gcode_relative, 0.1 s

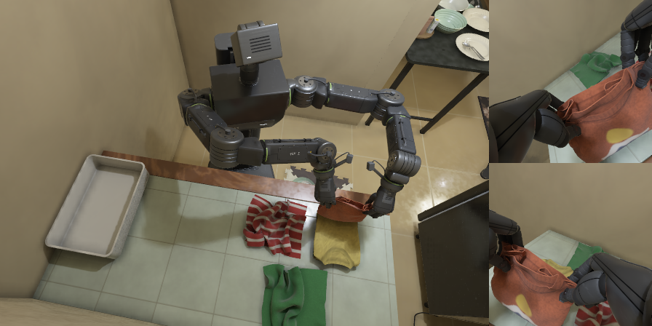R 488 219 1047, 12 40 -91, 94 -34 -3, 1, tips 13 32 106, 18 46 107, 3 46 106, -11 38 102, -24 40 92. L 530 331 1034, -9 -12 -99, -94 34 4, 1, tips 15 -35 103, 18 -52 107, 1 -45 105, -11 -41 103, -23 -42 92. Base. Camera 738 -148 1909, -45 10 -89, 17 99 2

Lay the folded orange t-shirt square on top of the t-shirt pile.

T1 G91 G1 X4.3 Y-1.9 Z-4.5 A0.3 B1.2 C0.0 S0.0
T2 G91 G1 X4.1 Y-1.7 Z-3.5 A0.3 B1.0 C0.0 S0.5
